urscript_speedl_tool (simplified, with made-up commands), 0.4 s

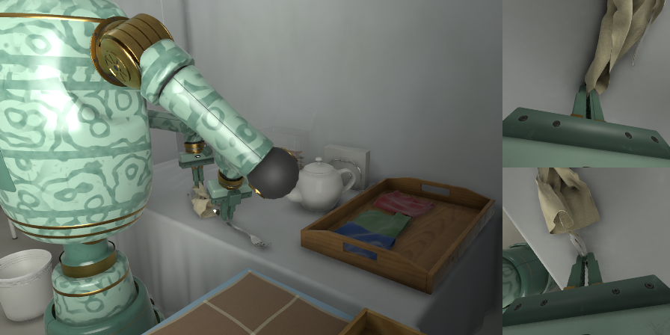R -89 469 1020, -16 92 35, 92 1 39, 7. L -200 478 1286, 3 100 -5, -92 1 -39, 4. Base. Camera 495, -1 31 95, 100 5 0

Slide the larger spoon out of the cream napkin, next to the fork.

right: speedl(in_tool([-0.020, 0.007, -0.011, 0.02, 0.00, -0.04]), a=5)
right: rq_move(239)
left: speedl(in_tool([0.000, 0.000, 0.000, 0.00, 0.00, 0.00]), a=5)
left: rq_move(245)
set_base([0.000, 0.000, 0.000])
